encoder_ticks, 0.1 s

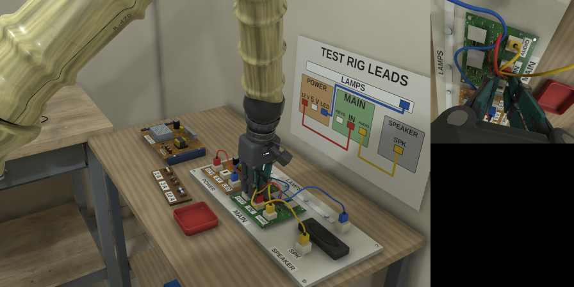R joints 147 35 -11 114 -36 -27 -50, 621 -489 64, 8 8 -99, -78 62 -1, 17. Torso joints 670. Base. Camera -207 -727 645, 82 33 -47, 37 -93 -1
3717,2451,1920,3340,1640,1746,1479,17,670,0,0,2048

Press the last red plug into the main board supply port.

3707,2462,1924,3338,1640,1753,1475,8,669,0,0,2048
